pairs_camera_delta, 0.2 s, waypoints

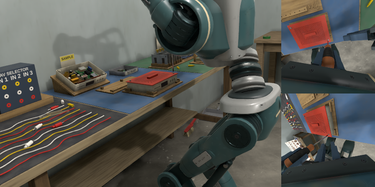R 186 -225 1355, -22 91 -35, 52 41 75, 19. L 142 -253 1263, 10 95 30, 90 -21 37, 29. Base. Camera 376, -8 -95 -31

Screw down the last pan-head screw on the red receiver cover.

R: position x=-1 y=+0 z=+0 rotation rx=+0.3 ry=-0.2 rz=+0.1 | L: rotation rx=-2.3 ry=-26.5 rz=-8.8 grip=-29 | base forward=+0 left=+0 turn_left=+0.0
